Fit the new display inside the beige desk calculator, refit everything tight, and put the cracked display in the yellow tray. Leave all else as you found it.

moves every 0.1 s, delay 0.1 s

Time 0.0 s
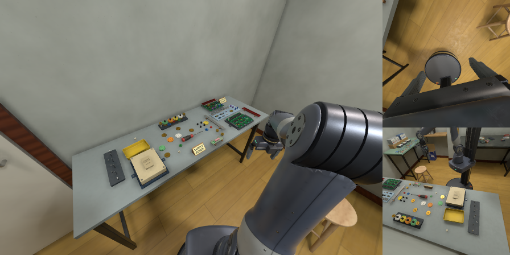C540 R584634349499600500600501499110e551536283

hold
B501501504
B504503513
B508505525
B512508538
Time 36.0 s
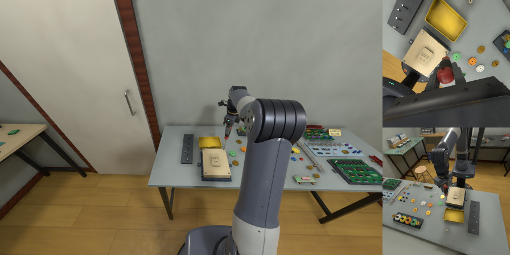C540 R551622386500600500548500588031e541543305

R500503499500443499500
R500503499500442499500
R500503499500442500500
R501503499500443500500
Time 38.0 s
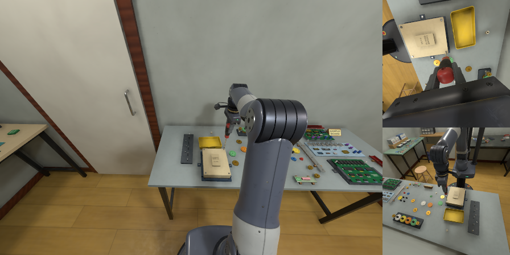C540 R551620386499600500499500600031e541542305

R500500499500558501500
R500499499501558501500
R501499499500557500500
R501499499500557500500
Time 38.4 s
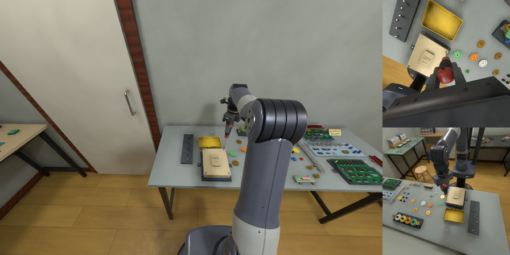C540 R551620386500600501576500565031e541542304

R501499499500557500500
R500499499501558501500
R500499499501557501500
R501499498500557501500
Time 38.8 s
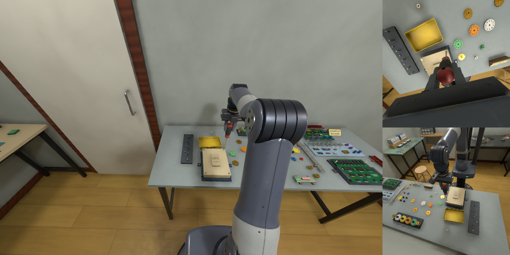C540 R551620386500600501599500483031e541542304

R501499498500557500500
R500499499500558500500
R500499499501557501500
R500499499501558501500
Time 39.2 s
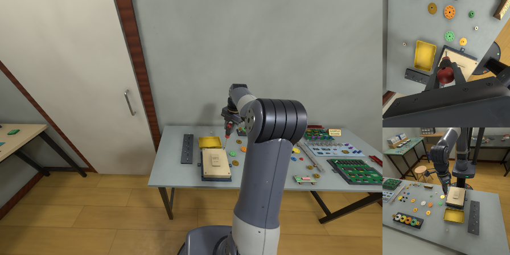C540 R551620386500600500551500414031e541542305

R500499499500558500500
R500499499500554500500
R500501499500540500500
R500503499500526500500
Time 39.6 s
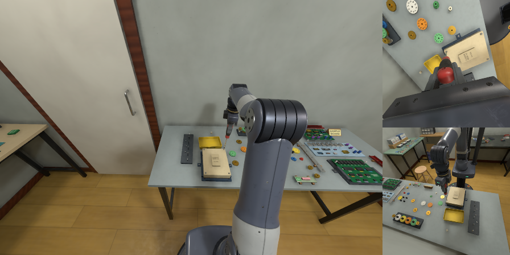C540 R551620386500600500472500404031e541542304

R500506499500510500500
R501508499501495500500
R501505499500473500500
R501502499500453500500
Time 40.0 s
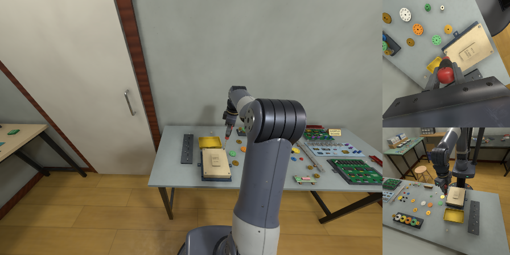C540 R551622386500600500466500406031e541543305

R501502499500445500500
R501502500500443500500
R500502500500442499500
R500502500500442499500
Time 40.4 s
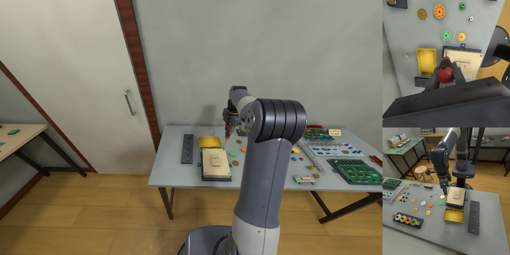C540 R551622386500600500546500411031e541543305

R500502500500442499500
R501502500500442500500
R501502500500442500500
R500502500500442499500
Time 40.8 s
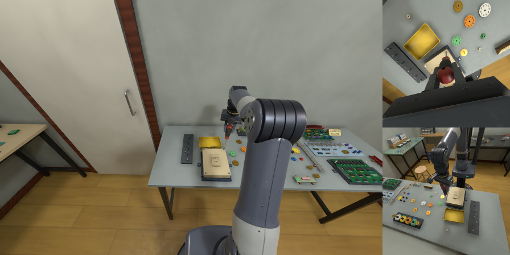C540 R551622386499600500597501478031e541543305

R500503499500443499500
R500503499500443499500
R500503499500442500500
R500503500500442499500
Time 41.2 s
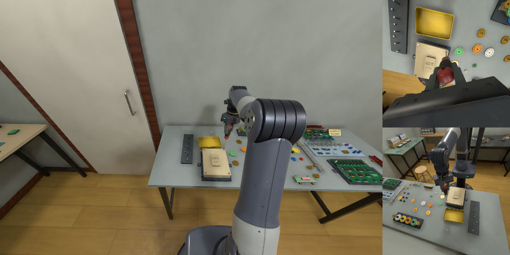C540 R551622386500600500581500559031e541543305

R500503500500442499500
R500503500500442500500
R501503499500442500500
R500503499500442500500
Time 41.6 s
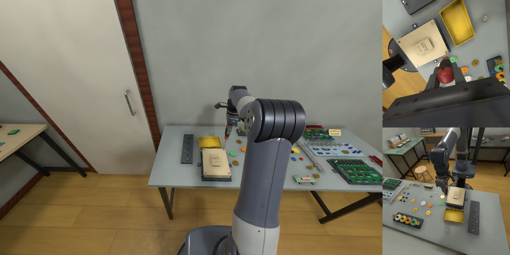C540 R551622386499600500507500600031e541543306

R500503499500442499500
R500503499500442499500
R501503499500443500500
R501503499500446500500
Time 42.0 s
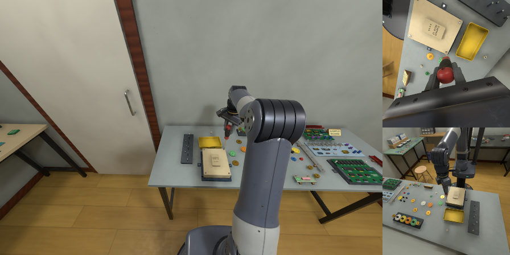C540 R551622386500600500428500570031e541543305

R500503499500467500500
R500503499500488500500
R500503500500497500500
hold
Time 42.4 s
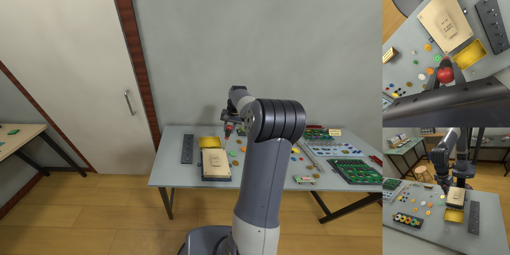C540 R551622386500600500407500536031e541543305

R500502499500500500500
R500497499501505500500
R501492499500510500500
R501491500500518500500
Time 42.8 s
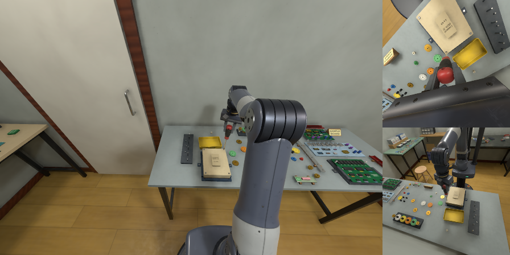C540 R551621386500600500409500541031e541542305

R500495500500526500500
R500498499501539500500
R500499499501551500500
R500499499500557501500
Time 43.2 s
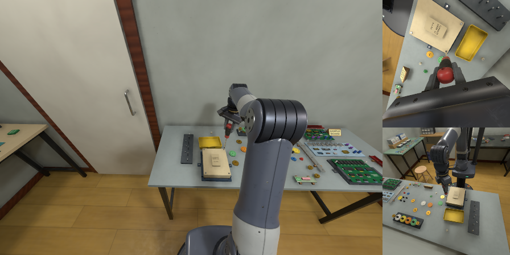C540 R551620386500600500439500579031e541542304

R500499500500557501500
R501500499500557500500
R501500499500556500500
R500499499501557501500
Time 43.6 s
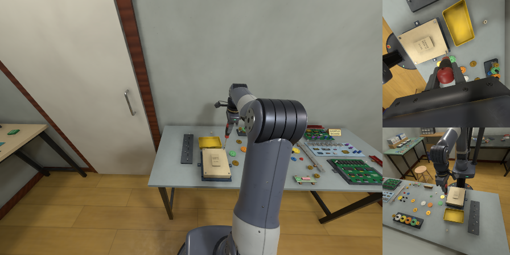C540 R551620386500600500521500598031e541542305

R500499499501557501500
R501499499500557501500
R501499499500558501500
R501499499500557500500
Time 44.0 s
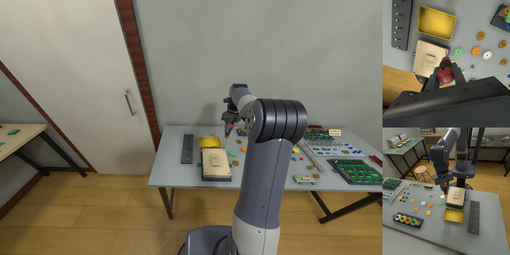C540 R551620386499600500588500547031e541542304

R500499499500557500500
R500499499500557501500
R501499499500557501500
R501499499500558500500
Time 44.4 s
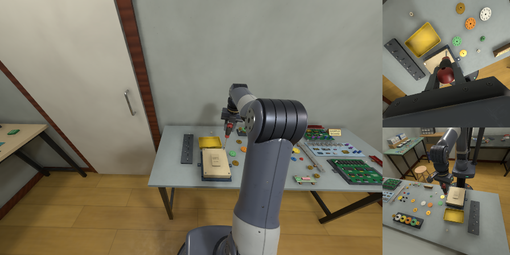C540 R551620386500600500593500463031e541542304

R500499499501557500500
R500499498501557500500
R500499498500557501500
R500499499500557501500
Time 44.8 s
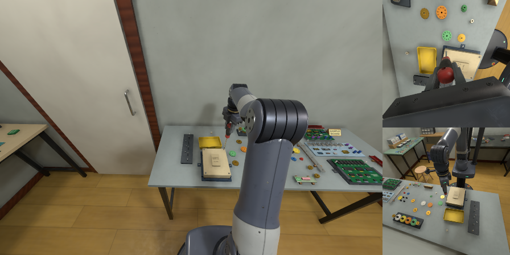C540 R551620386500600500531500405031e541542304

R500500500500555500500
R500501499500542500500
R500503499501526500500
R501506499501509500500
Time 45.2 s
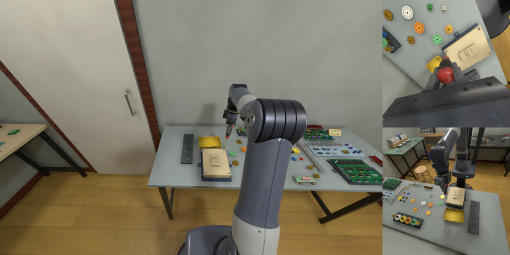C540 R551620386500600500462500408031e541542305

R500507499500495500500
R500505499500473500500
R501502499500453500500
R501502500500445500500
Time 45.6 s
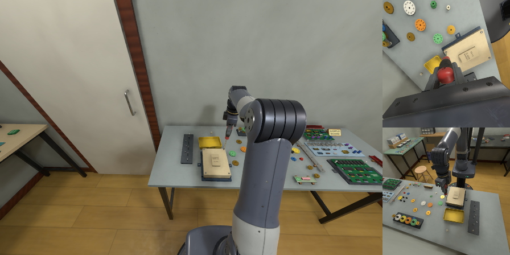C540 R551622386500600500484500401031e541543305

R500502500500443499500
R500502500500442499500
R501502499500442500500
R501502499500442500500
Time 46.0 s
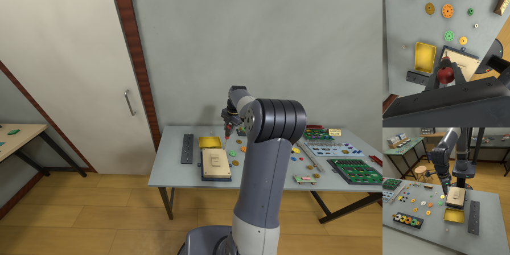C540 R551622386500600500564500423031e541543305

R500502500500442499500
R500502500500442499500
R500502500500443499500
R500502499500442500500
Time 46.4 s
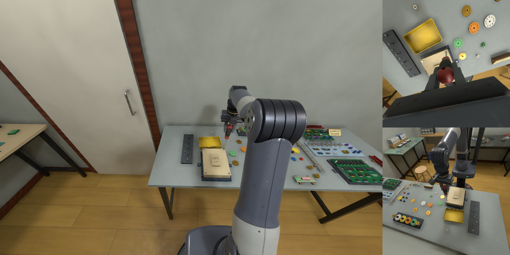C540 R551622386500600501600500499031e541543305

R500502500500442500500
R500503500500442499500
R500503499500442499500
R500503499500442500500
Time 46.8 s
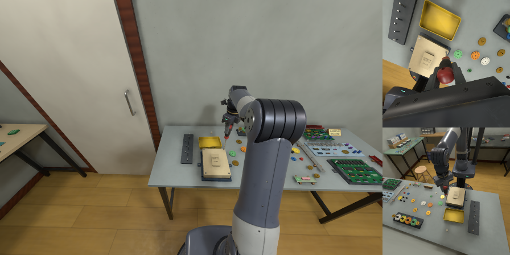C540 R551622386500600500565500576031e541543305

R501503499500443500500
R500503499500443499500
R500503499500442499500
R500503500500442499500
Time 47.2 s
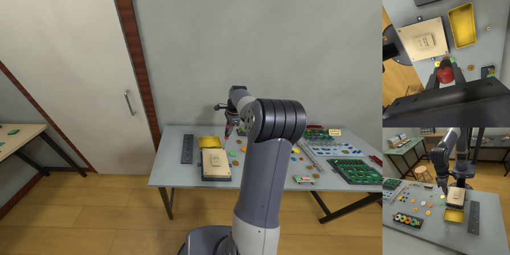C540 R551622386500600500486500599031e541543305

R501503500500442500500
R501503499500442500500
R501503499500446500500
R500503499500467499500
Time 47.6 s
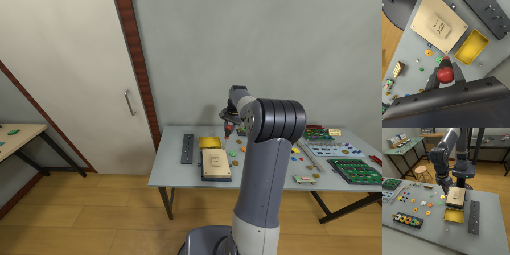C540 R551622386499600500415500553031e541543305

R500503499500487500500
R500503499500497500500
hold
R500502500500501500500
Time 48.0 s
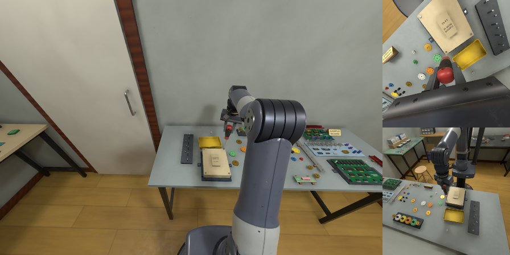C540 R551622386500600500407500536031e541543305

R501497500500505500500
R501492500500510500500
R501491499501518500500
R500495499501526500500
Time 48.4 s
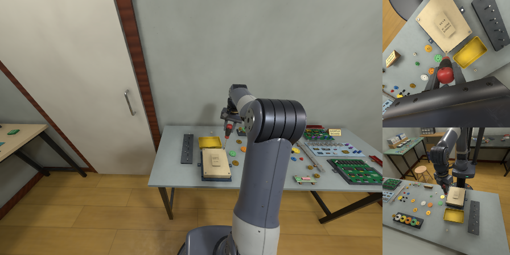C540 R551620386500600500411500546031e541543305

R500498499500539500500
R500499499500551501500
R500500499500557501500
R501499499500558500500
